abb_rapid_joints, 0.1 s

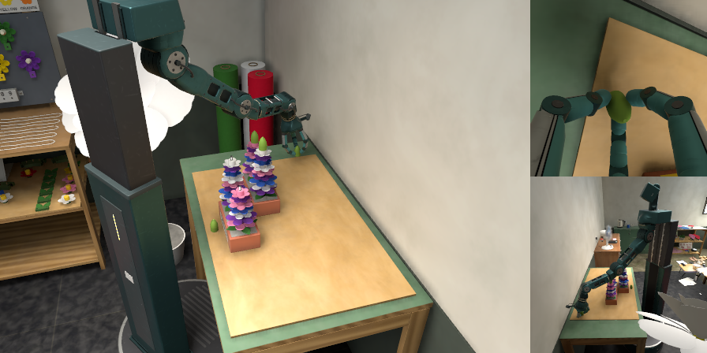R joints 1 44 37 15 -53 123, 651 -36 805, 3 -31 -95, -71 -67 20, 21, tips 0 -19 152, 16 9 151, -17 10 152. Torso joints 703. Base. Camera -620 -1025 1731, 61 57 -55, 67 -74 -1
MoveAbsJ [1.5,43.7,37.1,15.4,-52.8,122.7], vmax, fine, tool0;
g_MoveTo 21.4;
Set_thumb [0.0,-18.8,151.9];
Set_index [16.1,9.3,151.2];
Set_middle [-17.0,9.8,151.6];
Set_torso [702.7];
Set_base [0.0,0.0,0.0];

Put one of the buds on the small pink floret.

MoveAbsJ [2.6,41.4,52.7,15.1,-66.8,123.6], vmax, fine, tool0;
g_MoveTo 6.8;
Set_thumb [0.0,-8.9,146.8];
Set_index [4.1,2.3,145.2];
Set_middle [-5.0,2.3,144.9];
Set_base [-0.3,0.0,0.0];
